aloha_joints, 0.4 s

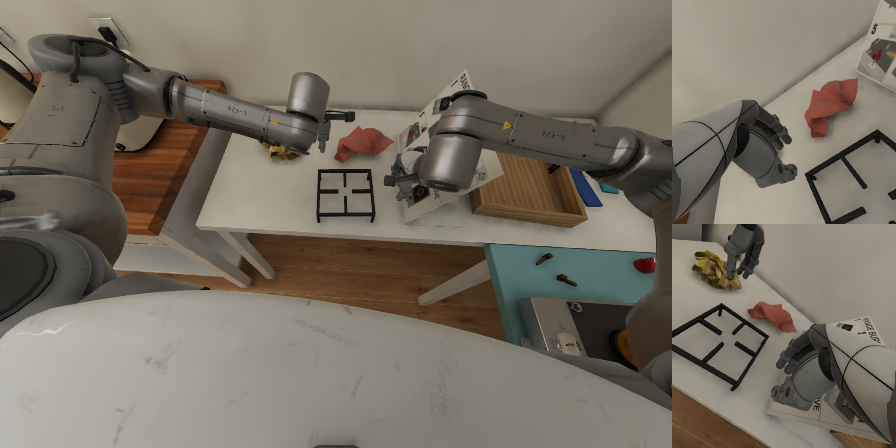R joints 64 51 -64 127 -136 86 -103, 499 -86 183, -1 0 -100, 98 17 -1, 27, tips 15 29 134, 25 72 135, 7 73 135, -11 44 71. L joints 73 53 -88 119 38 -78 103, 639 143 178, -1 0 -100, -99 -17 1, 32, tips 15 -26 134, 26 -74 135, 7 -74 135, -11 -43 71. Torso joints 785. Base. Head 10 62. Camera 120 11 664, 46 8 -88, 18 -98 0
[1.271, 0.925, -1.541, 2.085, 0.663, -1.360, 1.797, 0.31, 0.015, -0.026, 0.134, 0.026, -0.074, 0.135, 0.007, -0.074, 0.135, -0.011, -0.043, 0.071, 1.116, 0.882, -1.119, 2.223, -2.378, 1.493, -1.792, 0.26, 0.015, 0.029, 0.134, 0.025, 0.072, 0.135, 0.007, 0.073, 0.135, -0.011, 0.044, 0.071, 0.785, 0.000, 0.000, 0.000, 0.176, 1.082]

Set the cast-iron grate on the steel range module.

[1.182, 0.860, -1.599, 1.999, 0.532, -1.316, 1.846, 0.25, 0.015, -0.032, 0.134, 0.026, -0.072, 0.135, 0.007, -0.071, 0.135, -0.011, -0.043, 0.071, 1.060, 0.677, -1.224, 2.129, -2.567, 1.525, -1.724, 0.27, 0.014, 0.029, 0.134, 0.025, 0.073, 0.135, 0.007, 0.072, 0.135, -0.011, 0.044, 0.071, 0.785, 0.000, 0.000, 0.001, 0.178, 1.081]
